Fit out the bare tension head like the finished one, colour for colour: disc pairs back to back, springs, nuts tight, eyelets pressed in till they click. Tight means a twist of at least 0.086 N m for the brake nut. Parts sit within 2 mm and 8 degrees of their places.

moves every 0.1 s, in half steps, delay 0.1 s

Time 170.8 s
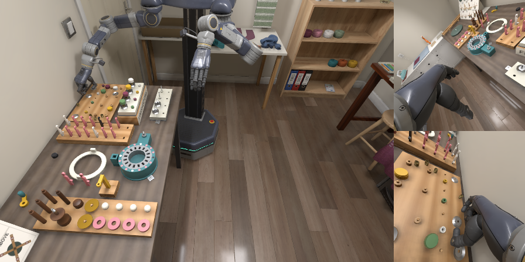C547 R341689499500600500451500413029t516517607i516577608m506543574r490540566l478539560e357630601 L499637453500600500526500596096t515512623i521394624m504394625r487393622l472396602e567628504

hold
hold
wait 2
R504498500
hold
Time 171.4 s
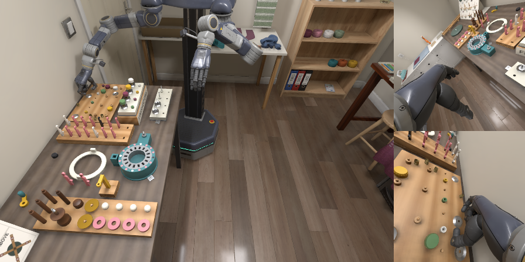C547 R342690499500600500451500413029t516517607i516577608m506543574r490540566l478539560e357630601 L499637453500600500526500596096t515512623i521394624m504394625r487393622l472396602e567628504

hold
hold
R492504502506500510500
R483512502510500519500
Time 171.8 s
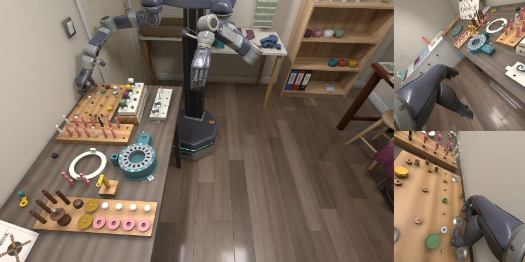C547 R342690499499600501451500413029t516517607i516577608m506543574r490540566l478539560e357631601 L499637453500600500526500596096t515512623i521394624m504394625r487393622l472396602e567628504

R484520500509500516500
R488526500504498509500
R495524502
R501516503501500503500
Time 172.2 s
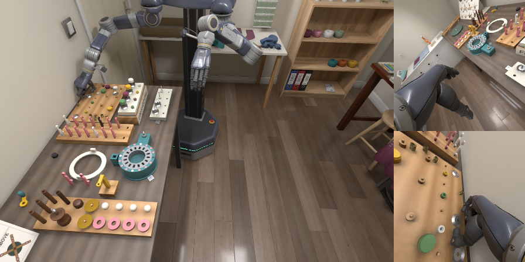C547 R338695499489599506452500412029t516517607i516577608m506543574r490540566l478539560e357631598 L499637453500600500526500596096t515512623i521394624m504394625r487393622l472396602e567628504

R501506503
hold
hold
Rt501505499i501495500
hold
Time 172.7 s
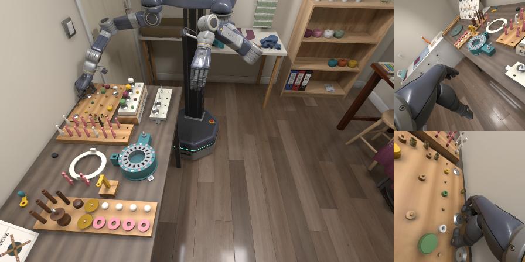C547 R337696500488599506452500412028t516517607i516577607m506543574r490540566l478539560e357632598 L499637453500600500526500596096t515512623i521394624m504394625r487393622l472396602e567628504

Rt501505500i501495500
Rt500503500i500495500
Ri500495500
Ri501495500
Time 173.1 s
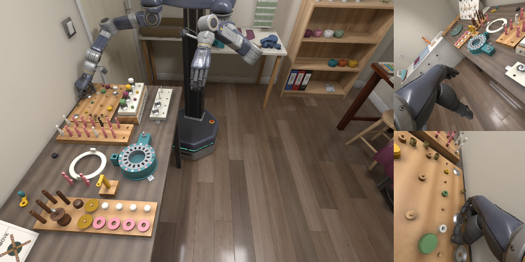C547 R337696500488599506452500412019t517523606i517570607m506543574r490540566l478539560e357632598 L499637453500600500526500596096t515512623i521394624m504394625r487393622l472396602e567628504

Rt500503500i500495500
Rt500500499i500499500
Rt500503499i500497499m500500497r500500497l501501498
hold
R502498501t501504500i501496499m500500497r500500497l501500497
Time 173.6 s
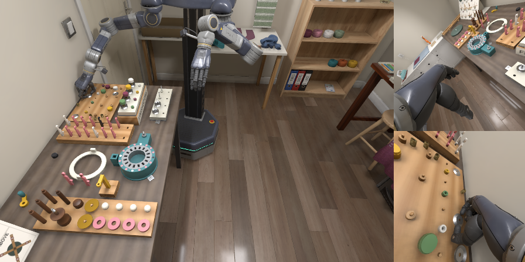C547 R338696500488599506452500412017t517523606i517568608m506543574r490540566l479539559e357632598 L499637453500600500526500596096t515512623i521394624m504394625r487393622l472396602e567628504

R502494501m500500497r500500497l500500498
R511490501495500493500i501495498m500500497r500500497l500500498e498494504
R524482502488500480500t500503499m500500497r500500497l500500498
R526470503488500480500i500496499m500500497r500500497l500501498
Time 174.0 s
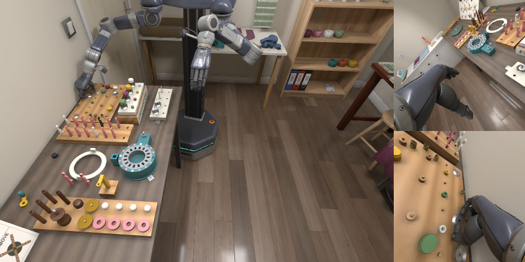C547 R338695499491599505452500412014t517526606i518566608m506543569r490540562l479540556e357631598 L499637453500600500526500596096t515512623i521394624m504394625r487393622l472396602e567628504

R514458503494500490500t500503500i500498500m500500497l500501498
R505442503i500498500r500501498l500501498
R502422501t500503501i500497501m500500508r500500507l500499506e493458501
R512410500t500504501i500497502e492448498
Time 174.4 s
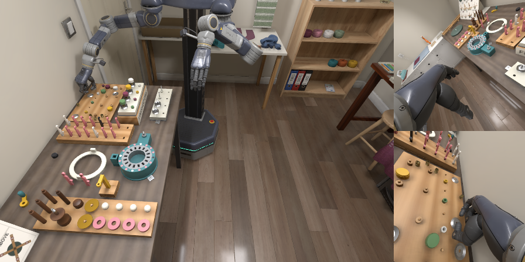C547 R342687500500600500452500412008t517529606i518562606m506543566r490541559l478541553e357629602 L499637453500600500526500596096t515512623i521394624m504394625r487393622l472396602e567628503

R519432499500502500500i500496501
R513470501t500504500i500495500
Rt500503500i500495500
Rt500503500i500495500
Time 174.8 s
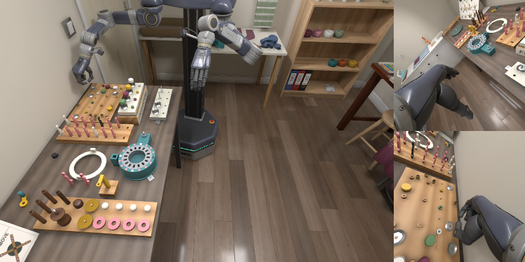C547 R344673499500600500451500413002t517534607i518557608m506543574r490540566l478539560e356622602 L499637453500600500526500596096t515512623i521394624m504394625r487393622l472396602e567628504

Rt500503500i501495500
Rt500498500i500503500
R493506505500504500500t500489500i498515499
R482518508500510500500t499482501i497521500
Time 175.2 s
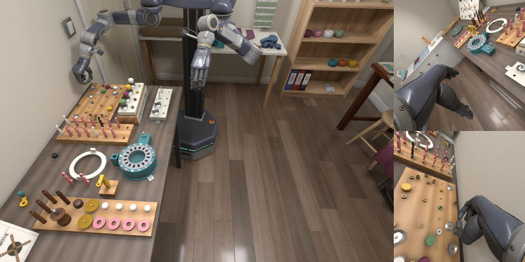C547 R344673499500600500451500413000t517536607i519553608m506543574r490540566l478539560e356622602 L499637453500600500526500596096t515512623i521394624m504394625r487393622l472396602e567628503

R479542509500516500500t498484500i497519499
R482562508499520502500t499490500
R491562504499518502500e504528493
R498550504500514500500i500501500
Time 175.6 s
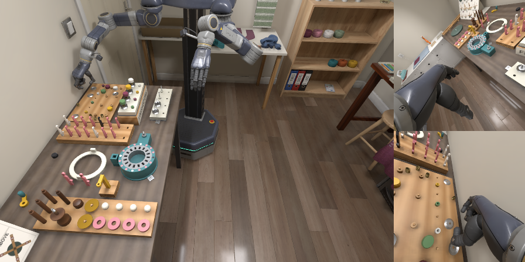C547 R340682501500600500442500419027t516518607i516576607m506543574r490540566l478539560e357627602 L499637453500600500526500596096t515512623i521394624m504394625r487393622l472396602e567628504

R501528503
R502510501
hold
R504500502
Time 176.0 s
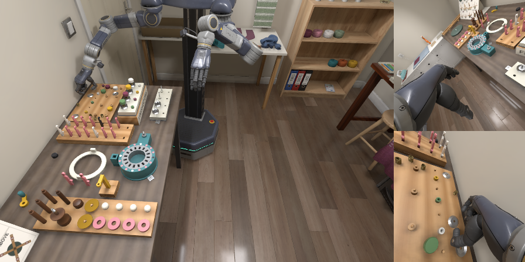C547 R339690501500600500437500423029t516516607i516577607m506543574r490540566l478539560e357630601 L499637453500600500526500596096t515512623i521394624m504394625r487393622l472396602e567628504

hold
hold
R501514503
R501532503
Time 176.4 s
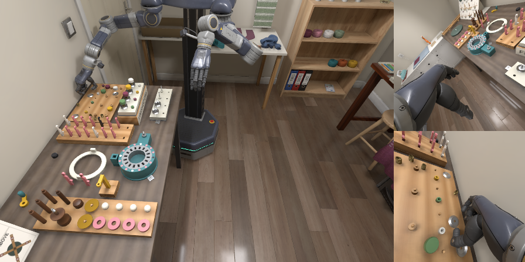C547 R340690501500600500437500423029t516516607i516577607m506543574r490540566l478539560e357630600 L499637453500600500526500596096t515512623i521394624m504394625r487393622l472396602e567628504

R501532503
R502522501
hold
hold
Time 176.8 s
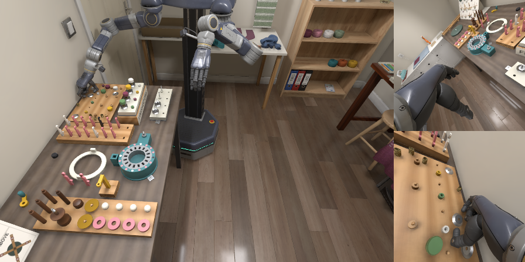C547 R340696501500600500437500423029t516516607i516577607m506543574r490540566l478539560e358634600 L499637453500600500526500596096t515512623i521394624m504394625r487393622l472396602e567628504

R502500501
hold
Rt500504499i500496500
Rt501505499i501495500
Rt501506499i501495500
Rt501504500i501495500
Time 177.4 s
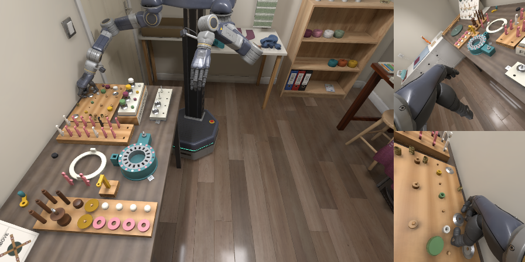C547 R340697501500600500437500423025t516519606i516575607m506543574r490540566l478539560e358634600 L499637453500600500526500596096t515512623i521394624m504394625r487393622l472396602e567628504

Ri500495500
Ri500495500
Rt500501500i500496500
Rt500503500i500496500
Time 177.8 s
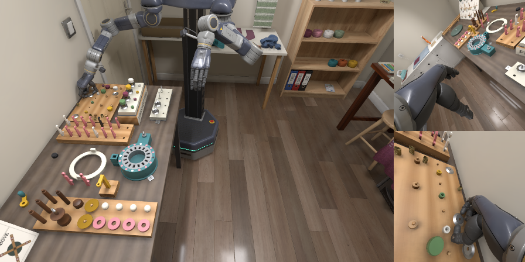C547 R340697501500600500437500423018t517523606i517569607m506543574r490540566l478539560e358634600 L499637453500600500526500596096t515512623i521394624m504394625r487393622l472396602e567628504

Rt500501500i500500501
Rt500502499i500498499m500500499r500500499l501500499
R501498503t500503498i501496498m500500497r500500497l501500497
R501492503t500503499
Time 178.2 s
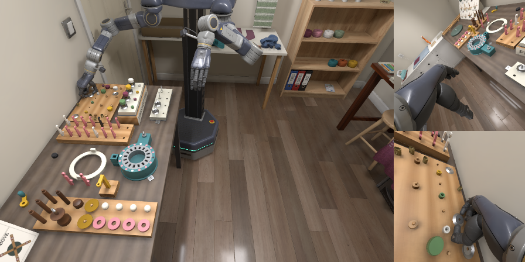C547 R340697501500600500437500423017t517524607i517568608m506543574r490540566l479539560e358634600 L499637453500600500526500596096t515512623i521394624m504394625r487393622l472396602e567628504

R502480501t500504499i501495499m500500497r500500497l500500497
R502462501m500500497r500500497e494476499
R502444501m500500497l500500498e492466498
R501422503i501495498m500500497r500500497l500501498e492460498
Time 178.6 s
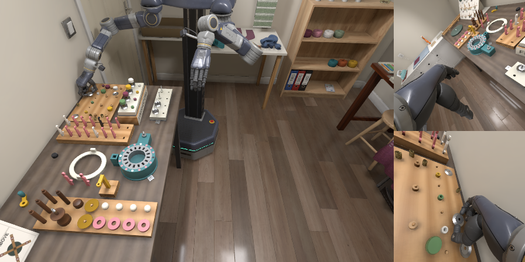C547 R340693501500600500437500423017t517524607i517568608m506544570r490540562l479539556e357632601 L499637453500600500526500596096t515512623i521394624m504394625r487393622l472396602e567628503

R504406502e492450498
R508398502m500500497r499501498l500501498e493444496
R519400499e495448493
R545416497500498500500e497456489
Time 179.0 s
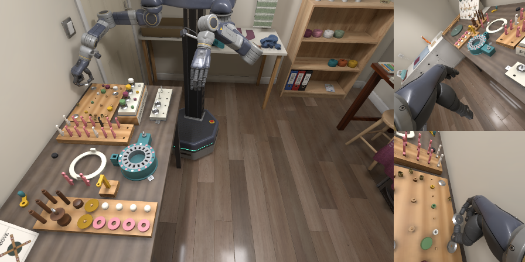C547 R340673501500600500437500423017t517524607i518568608m506544567r490540559l478541554e356621601 L499637453500600500526500596096t515512623i521394624m504394625r487393622l472396602e567628503

R575438496m500501499r500501499l500500499e499466481
R594466495e499476477
R602490492500498500500e499486468
R605502492e500494459
